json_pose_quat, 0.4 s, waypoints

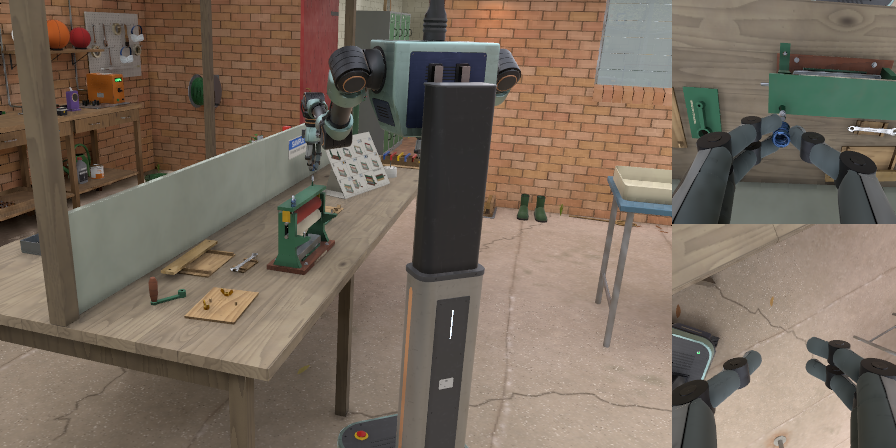R 637 -321 319, 13 -22 -97, 47 -84 26, 42, tips 0 -30 145, 12 29 146, -12 28 146. L 621 159 307, -1 1 -100, -79 61 1, 5, tips 0 12 145, 12 -10 146, -12 -10 146. Base. Camera -1497 852 800, 89 -33 -31, -34 -94 3
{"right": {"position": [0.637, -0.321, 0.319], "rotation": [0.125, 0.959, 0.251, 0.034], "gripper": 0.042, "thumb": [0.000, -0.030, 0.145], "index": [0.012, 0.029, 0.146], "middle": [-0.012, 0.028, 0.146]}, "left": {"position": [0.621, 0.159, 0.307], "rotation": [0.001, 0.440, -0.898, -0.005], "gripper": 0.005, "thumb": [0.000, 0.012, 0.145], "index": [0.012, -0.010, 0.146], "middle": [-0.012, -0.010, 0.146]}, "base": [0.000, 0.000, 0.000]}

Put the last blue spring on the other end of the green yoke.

{"right": {"position": [0.636, -0.321, 0.320], "rotation": [0.126, 0.959, 0.251, 0.034], "middle": [-0.012, 0.029, 0.146]}, "left": {"position": [0.622, 0.157, 0.302], "rotation": [-0.001, 0.440, -0.898, -0.002], "gripper": 0.000, "thumb": [0.000, 0.003, 0.141], "index": [0.012, -0.004, 0.144], "middle": [-0.012, -0.004, 0.144]}}
